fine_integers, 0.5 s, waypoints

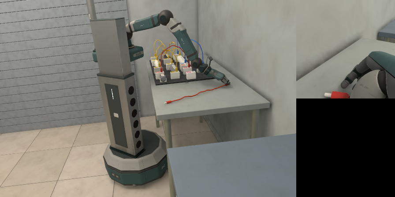R 213 -700 821, 58 -38 -72, -55 -84 0, 13, tips 15 27 125, 15 67 126, 6 43 74. Base. Camera -1233 -1172 1371, 72 57 -39, 58 -81 -10
21307,-70044,82145,26155,-7780,10546,1309,1478,2702,12456,1524,6682,12556,639,4340,7396,0,0,0

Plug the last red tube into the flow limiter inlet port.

21307,-70044,81345,26160,-7732,10586,622,1539,3322,12351,1524,6182,12456,635,4370,7361,81,0,4
